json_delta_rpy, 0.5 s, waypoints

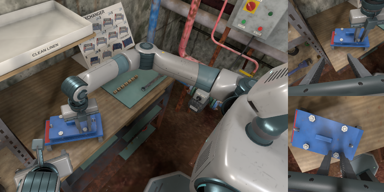R 599 75 89, 0 0 -100, -62 -79 1, 28. L 568 266 199, 53 -37 -77, -58 -82 0, 76. Base. Camera 231 381 848, 24 -61 -75, -87 -48 11

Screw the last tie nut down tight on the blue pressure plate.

{"right": {"position": {"x": 0.8, "y": -0.4, "z": 1.2}, "rotation": {"roll": -0.1, "pitch": 0.0, "yaw": 13.7}, "grip": 0.00}, "left": {"position": {"x": 0.1, "y": -0.1, "z": 0.8}}}
